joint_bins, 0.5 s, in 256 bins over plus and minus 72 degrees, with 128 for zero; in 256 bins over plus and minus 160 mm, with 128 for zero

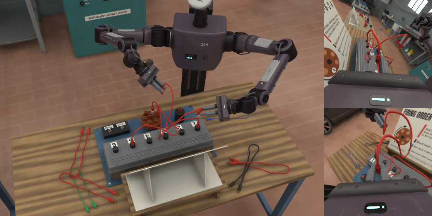R joints 116 79 -87 121 -56 36 -93, 457 -160 350, 28 75 -60, 93 -36 0, 14. L joints -54 138 43 90 23 48 -50, 576 39 347, 4 -95 -31, -93 -15 34, 14. Torso joints 680. Base. Camera 1642 -45 1590, -65 -6 -76, -11 99 1

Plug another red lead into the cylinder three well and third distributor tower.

117 148 120 126 140 142 104 0 108 141 155 113 100 136 100 1 128 128 128 128
